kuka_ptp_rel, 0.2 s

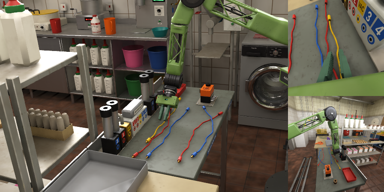R joints 20 59 113 -79 -45 11, 853 -107 26, 45 57 -69, 79 -62 0, 17. Torso joints 768. Base. Camera 1205 1421 845, -16 -91 -39, -98 20 -7

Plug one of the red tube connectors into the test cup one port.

PTP_REL {A1 -2.74, A2 -2.22, A3 -0.21, A4 1.73, A5 1.15, A6 3.15}
GRIP(25.4)
